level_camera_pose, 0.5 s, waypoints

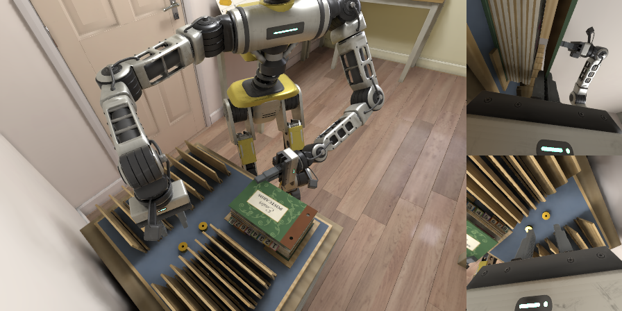R -176 506 278, 2 100 0, -92 2 -39, 38. L 35 562 446, -88 0 -48, 0 -100 0, 3. Base. Camera 642, -5 71 70, 100 7 0
R456626320502600500408502461038 L509640361412500452500400500003 B500500500

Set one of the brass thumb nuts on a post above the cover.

R455644320500600500413500452038 L509640361412500452500400500000
